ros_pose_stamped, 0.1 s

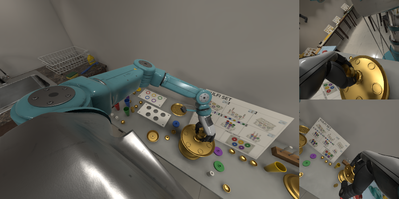R 406 -350 413, 0 0 -100, 98 20 0, 34, tips 15 13 110, 15 81 111, 6 43 75. L 424 42 182, 0 0 -100, 26 96 0, 21, tips 14 -28 124, 24 -63 125, 6 -65 126. Base. Head 48 47. Camera 81 59 696, 46 50 -73, 74 -67 0
right_pose: {position: {x: 0.4061, y: -0.3499, z: 0.4131}, orientation: {x: -0.632, y: -0.775, z: -0.001, w: 0.000}}
right_gripper: {position: 0.0343}
right_thumb: {thumb_x: 0.0154, thumb_y: 0.0128, thumb_z: 0.1105}
right_index: {index_x: 0.0153, index_y: 0.0808, index_z: 0.1111}
right_middle: {middle_x: 0.0063, middle_y: 0.0434, middle_z: 0.0747}
left_pose: {position: {x: 0.4245, y: 0.0419, z: 0.1825}, orientation: {x: 0.133, y: 0.991, z: 0.002, w: 0.001}}
left_gripper: {position: 0.0207}
left_thumb: {thumb_x: 0.0145, thumb_y: -0.0283, thumb_z: 0.1239}
left_index: {index_x: 0.0236, index_y: -0.0631, index_z: 0.1251}
left_middle: {middle_x: 0.0057, middle_y: -0.0648, middle_z: 0.1257}
base: {forward: 0.0000, left: 0.0000, turn_left: 0.000}
head: {pan: 0.831, tilt: 0.820}

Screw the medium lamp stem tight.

right_pose: {position: {x: 0.4061, y: -0.3501, z: 0.4128}, orientation: {x: -0.632, y: -0.775, z: -0.001, w: 0.000}}
right_gripper: {position: 0.0342}
right_thumb: {thumb_x: 0.0153, thumb_y: 0.0123, thumb_z: 0.1097}
right_index: {index_x: 0.0153, index_y: 0.0813, index_z: 0.1116}
right_middle: {middle_x: 0.0063, middle_y: 0.0437, middle_z: 0.0748}
left_pose: {position: {x: 0.4245, y: 0.0419, z: 0.1815}, orientation: {x: 0.356, y: 0.934, z: 0.002, w: 0.001}}
left_gripper: {position: 0.0059}
left_thumb: {thumb_x: 0.0155, thumb_y: -0.0413, thumb_z: 0.1209}
left_index: {index_x: 0.0229, index_y: -0.0592, index_z: 0.1240}
left_middle: {middle_x: 0.0059, middle_y: -0.0556, middle_z: 0.1216}
base: {forward: 0.0000, left: -0.0001, turn_left: 0.000}
